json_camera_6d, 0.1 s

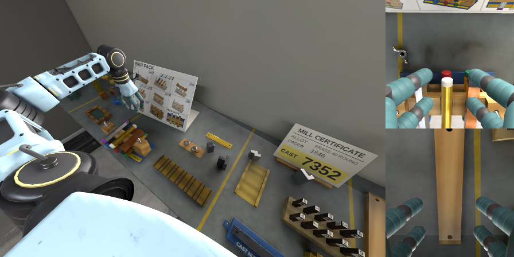R 646 276 370, 0 65 76, -75 -50 43, 56, tips 18 -36 131, 19 36 131, -19 36 131, -19 -37 131. L -278 -104 611, 0 64 77, 88 37 -31, 38, tips 19 27 131, 19 -26 131, -19 -27 131, -19 27 132. Base. Head 29 50. Camera 580, 0 -65 -76
{"right": {"position": [0.646, 0.276, 0.370], "rotation": [-0.660, 0.570, -0.489, -0.751, -0.504, 0.426], "gripper": 0.056, "thumb": [0.018, -0.036, 0.131], "index": [0.019, 0.036, 0.131], "middle": [-0.019, 0.036, 0.131], "ring": [-0.019, -0.037, 0.131]}, "left": {"position": [-0.278, -0.104, 0.611], "rotation": [0.477, -0.674, 0.564, 0.879, 0.365, -0.307], "gripper": 0.038, "thumb": [0.019, 0.027, 0.131], "index": [0.019, -0.026, 0.131], "middle": [-0.019, -0.027, 0.131], "ring": [-0.019, 0.027, 0.132]}, "base": [0.000, 0.000, 0.000], "head": [0.504, 0.867]}

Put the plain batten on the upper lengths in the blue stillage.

{"right": {"position": [0.645, 0.285, 0.380], "rotation": [-0.660, 0.572, -0.487, -0.751, -0.505, 0.426], "gripper": 0.056, "thumb": [0.018, -0.037, 0.131], "index": [0.019, 0.036, 0.131], "middle": [-0.019, 0.036, 0.131], "ring": [-0.019, -0.036, 0.132]}, "left": {"position": [-0.278, -0.104, 0.611], "rotation": [0.477, -0.673, 0.565, 0.879, 0.365, -0.307], "gripper": 0.038, "thumb": [0.019, 0.028, 0.131], "index": [0.019, -0.027, 0.131], "middle": [-0.019, -0.027, 0.131], "ring": [-0.019, 0.027, 0.132]}, "base": [0.000, 0.000, 0.000], "head": [0.504, 0.867]}
